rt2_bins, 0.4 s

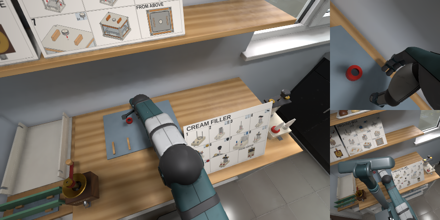R -33 757 80, 0 0 -100, -10 99 0, 55, tips 15 12 124, 21 82 125, 4 81 126. Base. Head 72 54. Camera -38 242 787, 18 55 -81, 95 -31 0

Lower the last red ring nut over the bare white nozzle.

0 128 128 128 128 128 128 111 128 128 128 128 128 128 128 128 128 95 128 129 128 128
